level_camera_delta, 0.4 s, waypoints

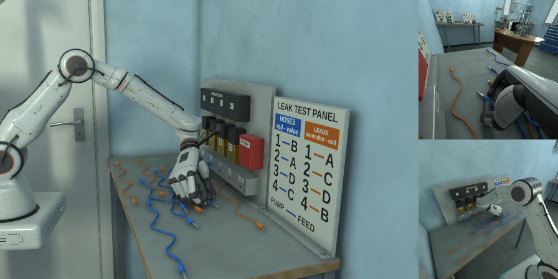R 5 436 1066, 44 87 -22, -43 -1 -90, 5, tips 25 47 155, 26 86 157, 9 62 105, -14 57 94, -30 55 85. Base. Camera 436, 0 21 98, 100 -2 0

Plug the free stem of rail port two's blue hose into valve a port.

R500501500500500499495t500505500i501491500m500500500r500500500l500500499
